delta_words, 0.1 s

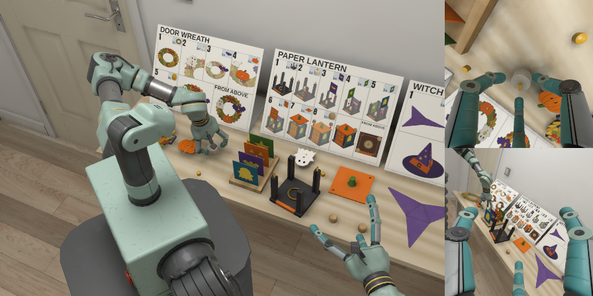R 207 1000 646, -21 7 98, 98 8 20, 142, tips 0 -82 147, 71 41 147, -71 41 147. L -141 1272 1165, 14 97 17, -62 22 -75, 52, tips 0 34 147, 30 -17 147, -30 -17 147. Base. Camera 1312, -6 74 67, 100 8 0

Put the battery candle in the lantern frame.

R right 0 tipaway 0 L down 15 near 1 tipaway 0 close 9t500495500i496502500m505502500 B500500500
